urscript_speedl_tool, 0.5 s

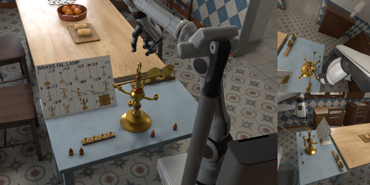R 51 747 1274, -31 95 6, 95 30 5, 26, tips 21 34 177, 22 99 178, 9 62 105, -14 57 94, -30 55 85. Camera 1975, 3 62 79, 100 -5 0

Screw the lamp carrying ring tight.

speedl(in_tool([0.007, -0.004, -0.011, -0.01, -0.23, -0.66]), a=5)
rq_move(208)
set_thumb([0.000, 0.000, 0.000])
set_index([0.000, 0.000, 0.000])
set_middle([0.000, 0.000, 0.000])
set_ring([0.000, 0.000, 0.000])
set_little([0.000, 0.000, 0.000])
